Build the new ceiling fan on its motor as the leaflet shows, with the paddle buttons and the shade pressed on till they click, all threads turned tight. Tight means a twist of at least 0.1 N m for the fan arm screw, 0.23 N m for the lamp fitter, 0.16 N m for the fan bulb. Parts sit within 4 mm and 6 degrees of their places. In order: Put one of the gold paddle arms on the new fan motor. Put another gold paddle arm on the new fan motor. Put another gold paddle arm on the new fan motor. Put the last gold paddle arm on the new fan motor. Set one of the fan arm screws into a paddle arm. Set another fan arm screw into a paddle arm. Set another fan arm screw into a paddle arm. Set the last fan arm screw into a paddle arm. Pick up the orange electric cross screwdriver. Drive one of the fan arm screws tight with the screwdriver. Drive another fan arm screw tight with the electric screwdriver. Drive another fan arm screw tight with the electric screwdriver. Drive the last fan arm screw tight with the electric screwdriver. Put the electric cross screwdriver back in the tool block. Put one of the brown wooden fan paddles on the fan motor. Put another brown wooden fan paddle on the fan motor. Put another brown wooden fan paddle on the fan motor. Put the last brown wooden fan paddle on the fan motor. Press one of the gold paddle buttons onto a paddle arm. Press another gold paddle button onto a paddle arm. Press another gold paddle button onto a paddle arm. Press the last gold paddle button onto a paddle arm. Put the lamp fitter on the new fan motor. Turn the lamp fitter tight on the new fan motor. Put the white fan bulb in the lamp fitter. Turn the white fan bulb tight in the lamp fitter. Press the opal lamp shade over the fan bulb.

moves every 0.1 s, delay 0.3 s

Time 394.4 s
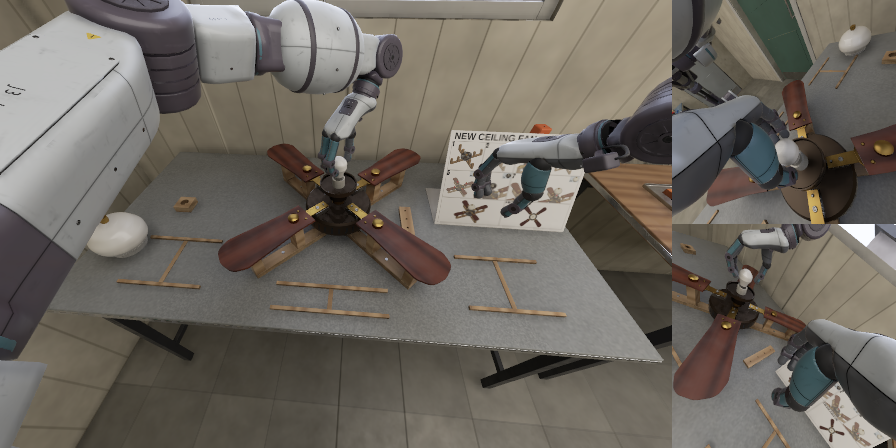C549 R585587344500600501461500592043t521526653i534590654m509590655e666519231 L502595390499600500554500584055t522480653i534405655m509405655e440520341

L498500500500449499500e460504496
L497500500500447499500e451498492
L498499499500446498500
L498499499500446498500e439494483
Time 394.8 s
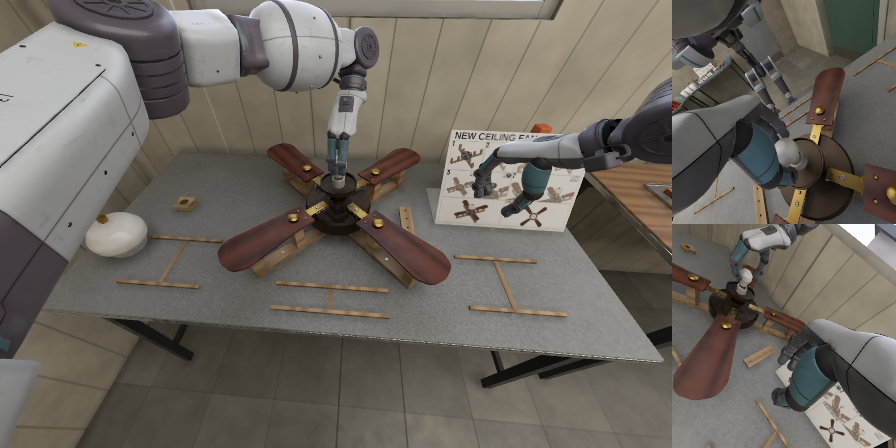C549 R585586344500600500461500592043t521526653i534590654m509590655e666519230 L502595391499600501503499600055t522480653i534405655m509405655e433522340

L498499499500446498500e440488479
L499499498500446498500e443484477
L499499498500447497500e451478475
L499499498501452497500
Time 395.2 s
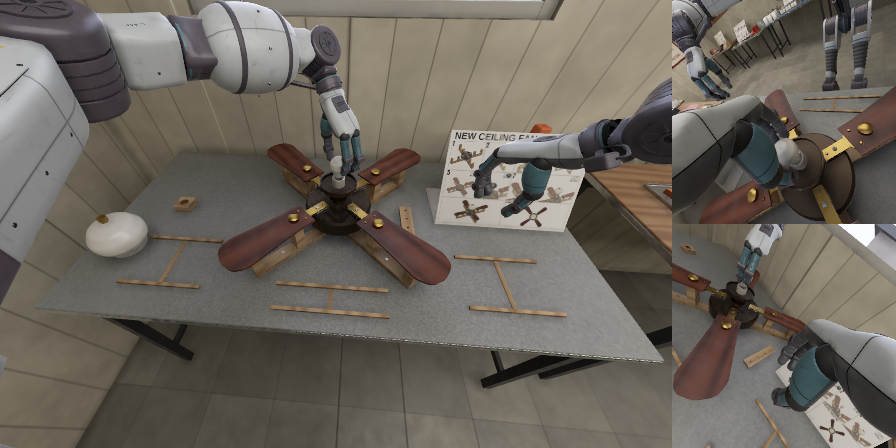C549 R585586344500600500461500592043t521526653i534590654m509590655e667519230 L501595391498600501431498572055t522479653i534405655m509405655e412521336

L499500498501457498500e477464479
L500499498501463498500
L501499499501471499500e503456486
L501500499501477500500
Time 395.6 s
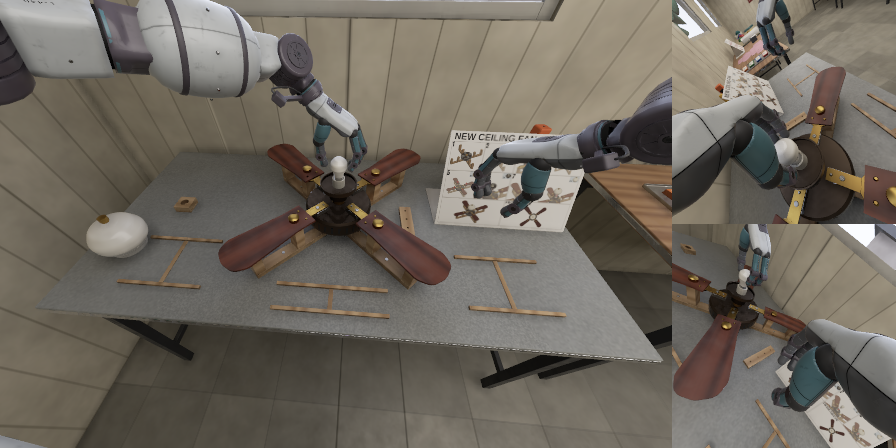C549 R585587344500600500461500592043t521526653i534590654m509590655e667519231 L501596391498600499400498504055t522479653i534405655m509405655e393511326

L500500499501479500500
L500500499501479500500
L499499499501480500500e532455489
L500499499501482501500e520472492
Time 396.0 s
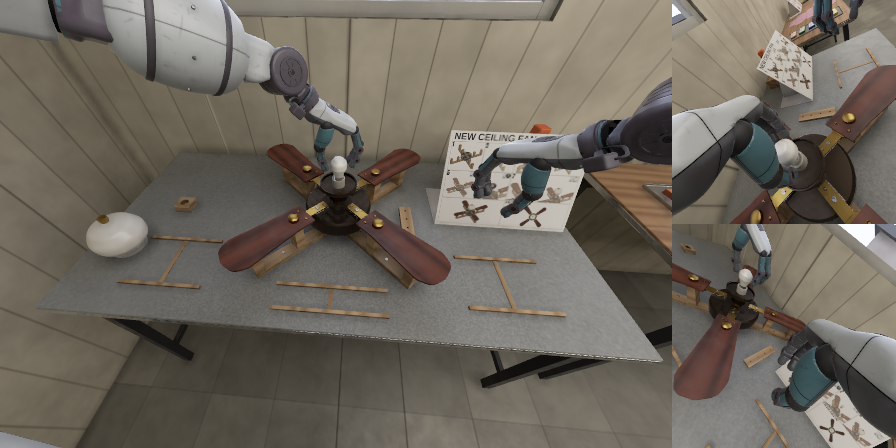C549 R585587344500600500461500592043t521526653i534590654m509590655e667519231 L501595390500600499409499459055t522479653i534405655m509405655e394493321

L500500499501484501500e510487496
L500499501501485500500e507492498
L499501500500485500500e505496499
L500500500500484501500e500501501
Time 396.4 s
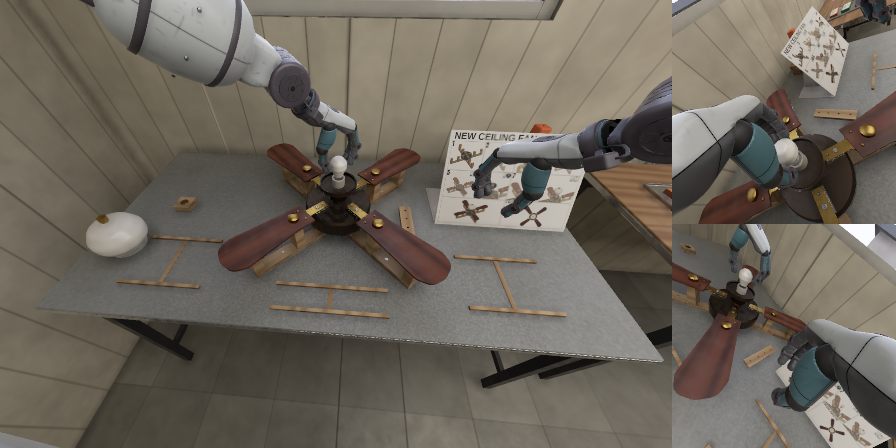C549 R585586344500600500461500592043t521526653i534590654m509590655e666519231 L501595389500600499425499434055t522479653i534405655m509405655e404477317

L501500500501484501500e495508503
L501500499501479500500e490518507
L501501499500468500500e488531513
L501499500500458500500e501530517
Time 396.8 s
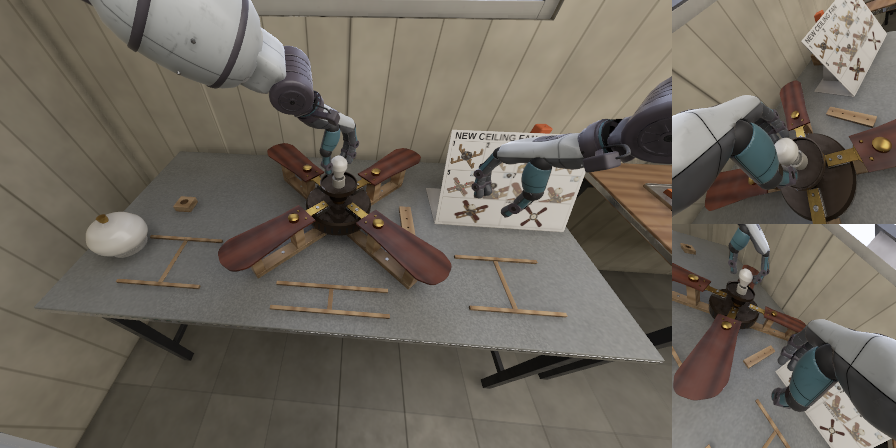C549 R585586344500600500461500592043t521526653i534590654m509590655e667519231 L501595389500600499441499419055t522479653i534405655m509405655e406476317

L501501500500452500500
L504500500501448501500e546498516
L505500499500447502500e546510520
L504500499500448502500e538530524
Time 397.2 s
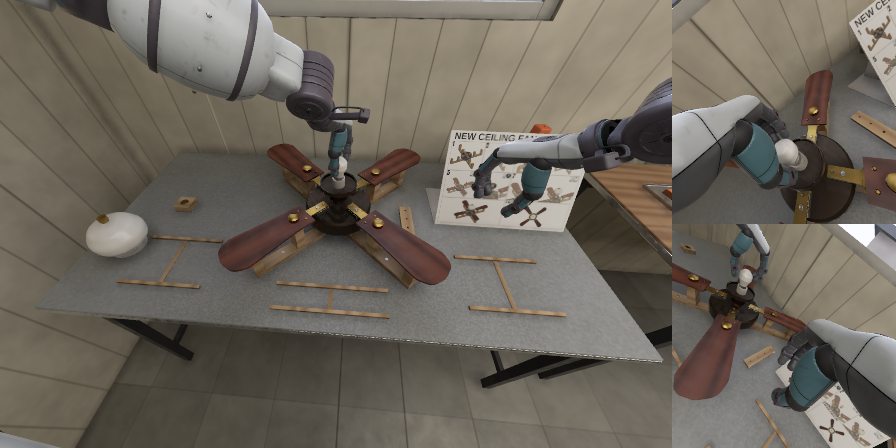C549 R585586344501600500461500592043t521526653i534590654m509590655e667519231 L502595389501600499483499401055t522479653i534405655m509405655e403486321

L501502500499448502500
L500502501499447501500
L502501500499446501500e549510511
L503500499498447502500e547508508
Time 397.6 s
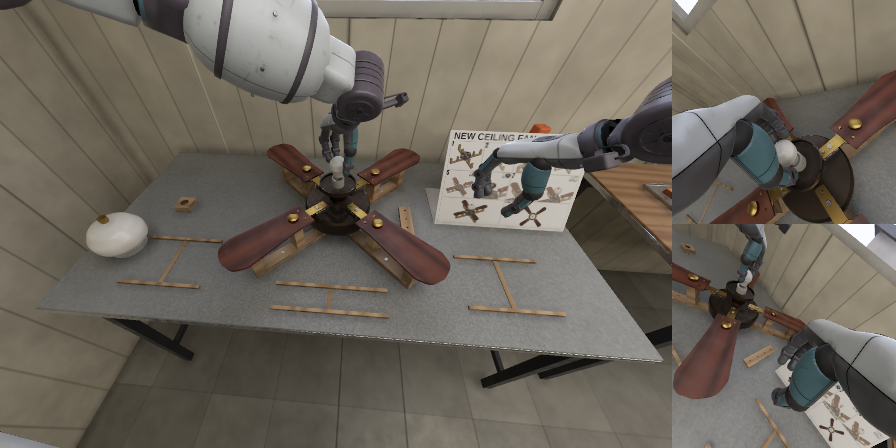C548 R585587344500600501461500592043t521526653i534590654m509590655e666519231 L502594390502600501556500417055t522479653i534405655m509405655e418492330

L504499499498452502500
L502500500498458501500
L500502500498467500500e518511504
L500501500499476500500e517497499
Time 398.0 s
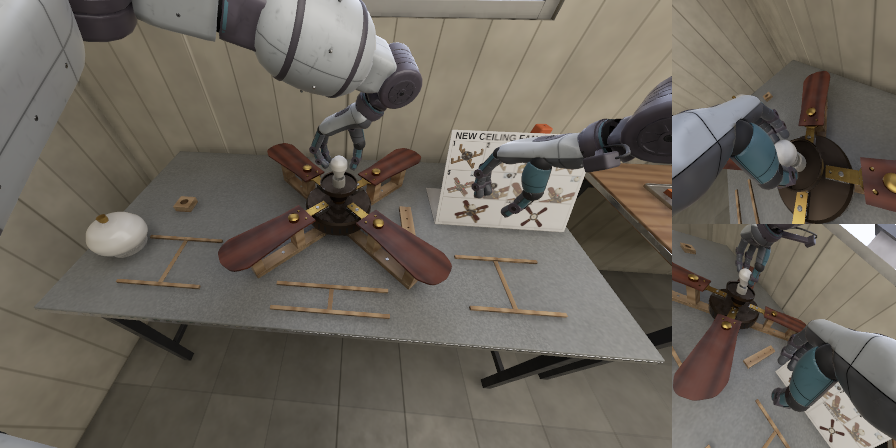C549 R585586344501600500461500592043t521526653i534590654m509590655e666519231 L502595390501600501598499482055t522479653i534405655m509405655e436498335

L501500499499487500500
Le506497499
L501499500
L500499500500500500500
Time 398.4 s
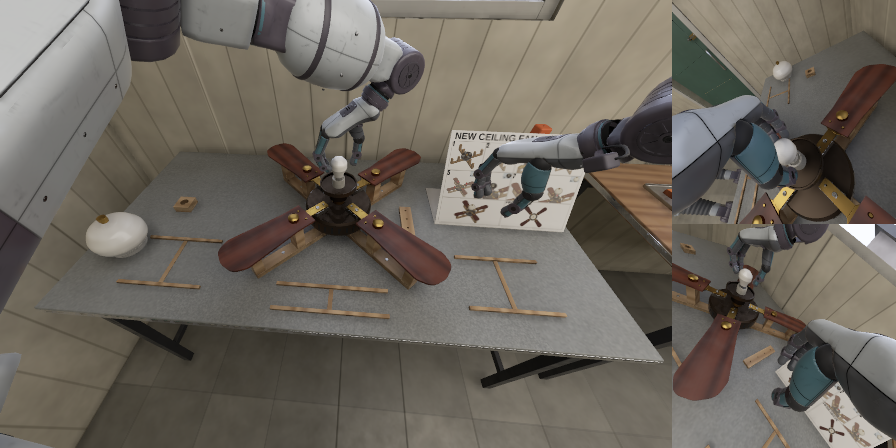C549 R585586344501600500461500592043t521526653i534590654m509590655e667519230 L503595390500600501595500532055t522479653i534405655m509405655e445502336

hold
hold
Lt500499500i500501500m500502500
Lt500495500i500505500m500505500
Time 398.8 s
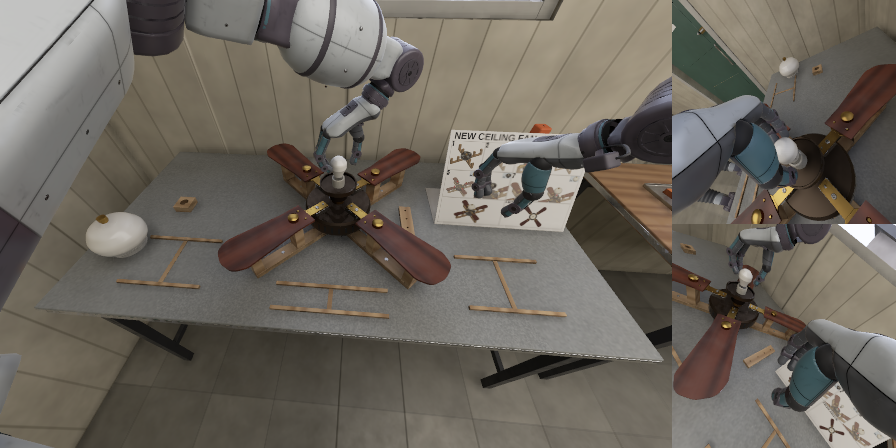C549 R585586344500600500461500592043t521526653i534590654m509590655e666519231 L503595390500600500593500536055t522479653i534405655m509405655e446501336

Lt500492500i500508500m500508500
Lt500489500i500510500m500510500
Lt500499500i500501500m500501500
L501501501t500493498i499504499m500504498
